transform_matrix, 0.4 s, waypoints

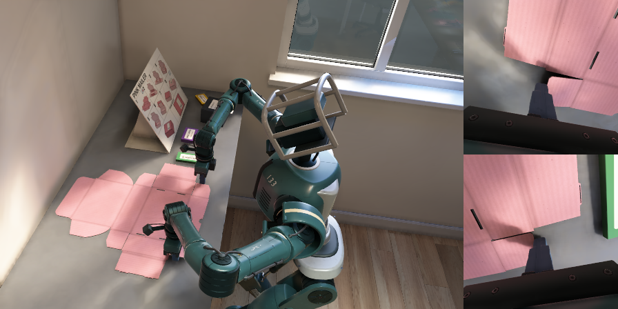R 356 -188 862, 0 -2 -100, -10 -99 2, 0. L 392 198 884, 0 -1 -100, -8 -100 1, 0. Base. Camera 245 1042 2031, 1 -77 -64, -99 -8 9
right matrix: 0.995 -0.100 0.001 0.356 -0.100 -0.995 -0.020 -0.188 0.003 0.020 -1.000 0.862; gripper: 0.000
left matrix: 0.997 -0.082 0.000 0.392 -0.082 -0.997 -0.014 0.198 0.002 0.014 -1.000 0.884; gripper: 0.000
base: 0.000 0.000 0.000

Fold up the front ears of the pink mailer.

right matrix: 0.995 -0.103 0.006 0.356 -0.103 -0.995 0.002 -0.182 0.006 -0.003 -1.000 0.861
left matrix: 0.997 -0.077 -0.023 0.391 -0.080 -0.961 -0.265 0.178 -0.002 0.266 -0.964 0.904
